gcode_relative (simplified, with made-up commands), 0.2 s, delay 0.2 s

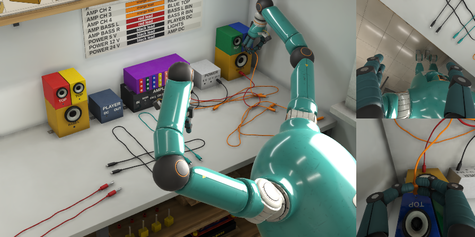R 408 -733 141, 16 -9 -98, 54 84 1, 4, tips 0 -12 130, 12 8 131, -12 10 132. L 373 167 258, 0 0 -100, 0 -100 0, 126, tips 0 75 145, 12 -74 147, -12 -74 147. Base. Camera -136 1379 1231, 32 -76 -56, -92 -40 2

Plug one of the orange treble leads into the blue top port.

T1 G91 G1 X4.1 Y-1.3 Z-0.1 A0.0 B0.0 C0.0 S0.0
